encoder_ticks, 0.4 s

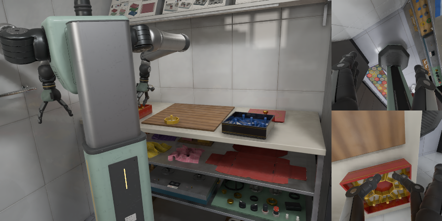R joints 75 73 -90 100 -69 1 3, 476 -412 108, 7 17 -98, -37 92 13, 24, tips 0 -22 145, 23 102 130, 0 20 147, -23 100 132. L joints 114 28 -127 133 -58 -1 -85, 371 135 166, 0 0 -100, -4 -100 0, 126, tips 0 76 145, 23 -74 147, 0 -74 147, -23 -74 147. Torso joints 782. Base. Camera -961 278 495, 82 -50 -27, -53 -84 -7
2901,2884,1026,3184,1267,2055,2087,24,0,-22,145,23,102,130,0,20,147,-23,100,132,3341,2365,606,3557,1391,2038,1085,126,0,76,145,23,-74,147,0,-74,147,-23,-74,147,782,0,0,2048

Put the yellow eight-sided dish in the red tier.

2843,3083,1030,3351,1285,2039,2197,24,0,-22,145,23,102,129,0,20,147,-23,103,128,3341,2366,606,3556,1391,2038,1084,126,0,76,145,23,-74,147,0,-74,147,-23,-74,147,782,0,0,2048
